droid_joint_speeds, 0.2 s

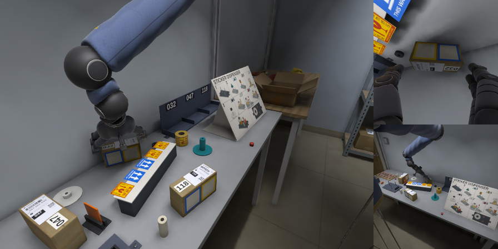R joints 82 12 -119 75 -78 -36 121, 905 -158 102, 42 -48 -77, 75 66 0, 152, tips 0 -87 178, 15 87 179, -15 87 179. Torso joints 911. Base. Camera 487 318 458, 28 -85 -45, -95 -30 -3

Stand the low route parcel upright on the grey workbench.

[-0.13, -0.12, -0.12, -0.17, -0.03, -0.21, 0.12, 0.08, 0.000, -0.035, -0.017, 0.000, 0.038, -0.016, 0.000, 0.038, -0.016, 0.001, 0.000, 0.000, 0.00]
